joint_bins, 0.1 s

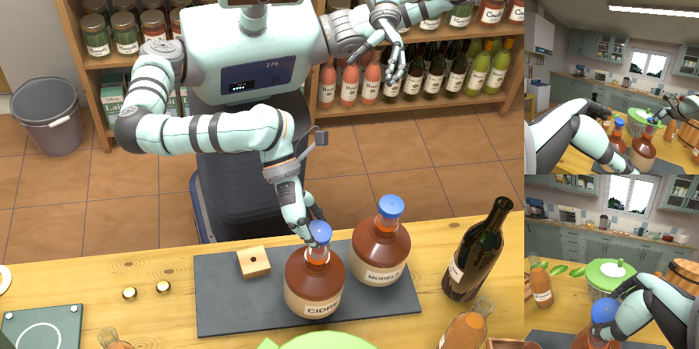R joints 116 45 -62 77 -143 91 -110, 704 -30 252, 25 50 -83, 89 -45 0, 28, tips 13 10 104, 13 64 105, 6 37 53. L joints -3 111 75 139 104 -73 148, 419 166 344, 47 -74 -49, -88 -46 -15, 81, tips 13 10 103, 18 -89 104, 3 -89 105. Torso joints 115. Base. Camera 1214 -262 1085, -61 16 -77, 26 97 -1

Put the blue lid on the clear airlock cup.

128 126 127 128 127 129 128 40 128 128 128 128 128 128 128 128 128 128 128 128 128 128 128 128 255 128 128 128 128 128 128 128 128 128 128 128 128 128
